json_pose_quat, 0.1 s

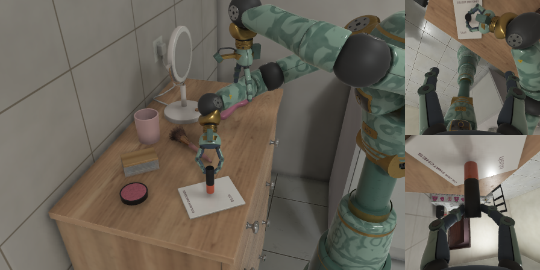R 496 -29 87, 19 70 -69, -97 26 0, 15, tips 0 -13 96, 0 13 96. L 411 -47 297, 0 0 -100, 0 -100 0, 83, tips 0 50 96, 0 -49 97. Camera 649 629 641, -17 -82 -55, -97 22 -3
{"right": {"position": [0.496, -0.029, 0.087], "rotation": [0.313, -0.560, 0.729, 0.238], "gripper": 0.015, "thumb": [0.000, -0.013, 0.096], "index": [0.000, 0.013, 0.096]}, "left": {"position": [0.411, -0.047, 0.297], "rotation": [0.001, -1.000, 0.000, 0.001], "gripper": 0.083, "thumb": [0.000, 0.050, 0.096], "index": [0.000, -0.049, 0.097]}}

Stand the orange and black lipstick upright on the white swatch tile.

{"right": {"position": [0.496, -0.030, 0.078], "gripper": 0.000, "thumb": [0.000, 0.001, 0.090], "index": [0.000, -0.005, 0.088]}}
